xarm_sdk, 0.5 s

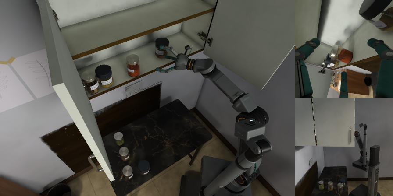R 430 565 808, 25 96 -11, -3 -10 -99, 121, tips 0 -69 147, 59 34 147, -59 35 147. Camera -375 459 1461, 61 15 -78, 23 -97 0
arm.set_servo_cartesian([429.9, 564.8, 808.3, -96.3, 0.1, -14.5])
arm.set_gripper_position(723)
arm.move_thumb(0.0, -68.8, 146.7)
arm.move_index(59.0, 34.1, 146.9)
arm.move_middle(-59.0, 34.6, 146.6)

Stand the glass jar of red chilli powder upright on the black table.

arm.set_servo_cartesian([362.7, 603.1, 808.8, -97.5, 0.1, -8.0])
arm.set_gripper_position(728)
arm.move_thumb(0.0, -68.9, 146.7)
arm.move_index(59.1, 34.0, 146.8)
arm.move_middle(-59.3, 34.8, 146.6)
